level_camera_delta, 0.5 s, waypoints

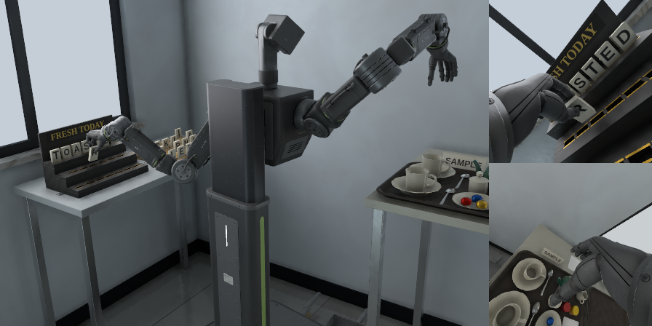R 601 293 1632, 0 100 0, 71 0 71, 81, tips 13 -10 103, 18 89 104, 3 90 105, -11 90 102, -24 88 86. L -615 591 1970, -44 88 19, 69 47 -55, 6, tips 12 -30 104, 20 -49 105, 6 -48 105, -8 -35 48, -18 -34 43. Base. Camera 713, -1 32 95, 100 3 0

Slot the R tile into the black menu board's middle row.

R500500500500500500500 L444513424500499501494t501485495i499506498m499507497r500500500l500500500 B500500500
